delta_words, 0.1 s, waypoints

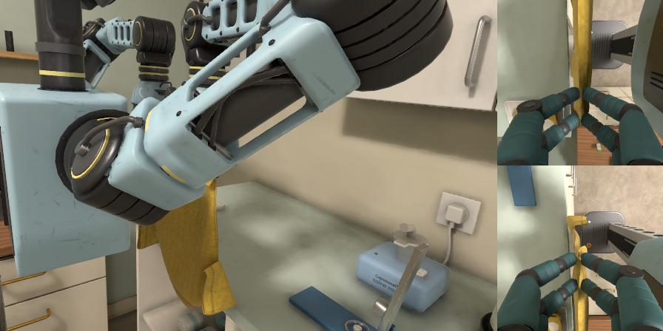R -64 145 524, 0 100 -1, -78 0 -63, 1, tips 19 -10 129, 19 7 129, -19 7 129, -19 -9 130. L -195 144 686, 0 100 0, -78 0 -63, 0, tips 19 9 129, 19 -7 129, -19 -8 129, -19 8 129. Base. Camera 1288, 2 25 97, 100 -8 0

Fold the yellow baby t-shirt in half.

R up 1 cw 1 close 1t500522487i500468477m500467477r500533477 L up 1 tipaway 0t500478487i500531478m500532477r500468478 B500500500
